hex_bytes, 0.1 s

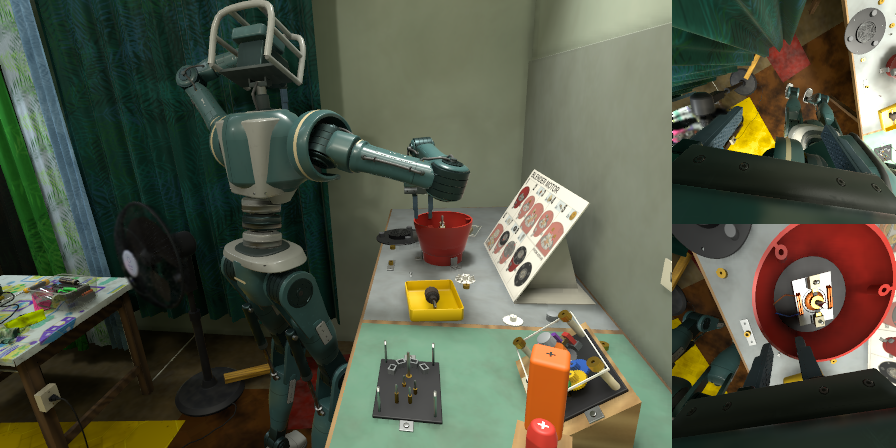R 246 371 1194, 1 100 1, 98 0 -21, 32. L -224 18 1496, 0 100 0, 69 0 -72, 110. Base. Camera 541, -2 30 95, 100 8 0

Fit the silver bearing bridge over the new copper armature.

7CB6F38768097FB80EB60800800800800800800000800800800
